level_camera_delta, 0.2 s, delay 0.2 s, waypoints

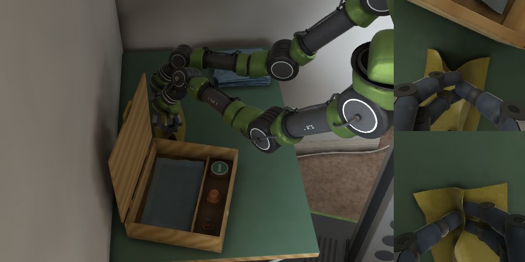R -137 1333 1306, 0 100 0, 99 0 10, 0, tips 0 -6 142, 12 11 144, -12 9 145. L -118 1294 1158, 0 100 1, -99 0 -11, 0, tips 0 4 141, 12 -6 143, -12 0 147. Base. Camera 1349, -1 75 66, 100 1 0

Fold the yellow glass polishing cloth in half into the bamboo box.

R500500500500499500500t500507496i500495499m500491497 L500500500t500494497i500501500m500512493 B500500500
